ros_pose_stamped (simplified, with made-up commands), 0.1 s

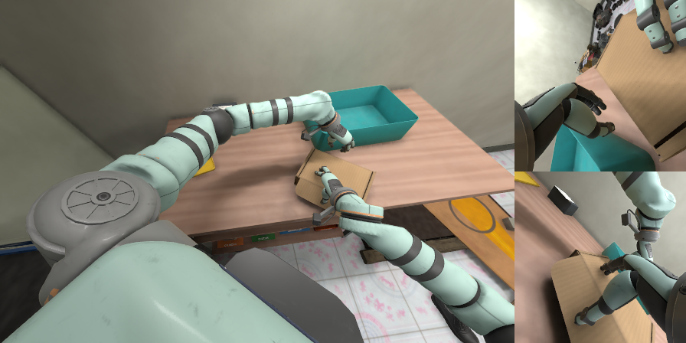R 439 45 868, 27 20 -94, 77 54 33, 81, tips 13 -9 103, 18 89 104, 3 90 105. L 609 54 892, 34 1 -94, -4 100 0, 25, tips 13 -20 104, 18 -58 105, 3 -58 105. Base. Head 33 50. Camera 116 42 1365, 45 35 -82, 54 -84 -7
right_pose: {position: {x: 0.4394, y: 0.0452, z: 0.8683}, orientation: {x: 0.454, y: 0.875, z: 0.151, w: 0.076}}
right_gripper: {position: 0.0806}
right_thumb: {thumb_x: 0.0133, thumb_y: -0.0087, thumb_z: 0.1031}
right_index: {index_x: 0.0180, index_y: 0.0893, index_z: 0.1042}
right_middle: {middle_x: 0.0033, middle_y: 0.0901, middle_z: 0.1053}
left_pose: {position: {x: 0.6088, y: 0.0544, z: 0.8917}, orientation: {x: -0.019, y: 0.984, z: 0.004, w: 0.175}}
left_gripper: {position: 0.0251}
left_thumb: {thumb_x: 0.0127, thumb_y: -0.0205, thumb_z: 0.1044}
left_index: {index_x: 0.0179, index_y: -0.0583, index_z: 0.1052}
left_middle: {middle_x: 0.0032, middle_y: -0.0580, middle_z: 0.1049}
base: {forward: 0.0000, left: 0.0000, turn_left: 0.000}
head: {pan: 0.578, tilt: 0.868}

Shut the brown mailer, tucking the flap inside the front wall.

right_pose: {position: {x: 0.4416, y: 0.0437, z: 0.8611}, orientation: {x: 0.446, y: 0.862, z: 0.214, w: 0.111}}
right_thumb: {thumb_x: 0.0143, thumb_y: -0.0047, thumb_z: 0.1042}
right_index: {index_x: 0.0179, index_y: 0.0886, index_z: 0.1046}
right_middle: {middle_x: 0.0032, middle_y: 0.0892, middle_z: 0.1054}
left_pose: {position: {x: 0.6048, y: 0.0347, z: 0.8738}, orientation: {x: -0.021, y: 0.984, z: 0.001, w: 0.176}}
left_gripper: {position: 0.0252}
left_thumb: {thumb_x: 0.0129, thumb_y: -0.0198, thumb_z: 0.1044}
left_index: {index_x: 0.0178, index_y: -0.0589, index_z: 0.1052}
left_middle: {middle_x: 0.0032, middle_y: -0.0580, middle_z: 0.1050}
base: {forward: 0.0002, left: 0.0000, turn_left: 0.000}
head: {pan: 0.576, tilt: 0.868}
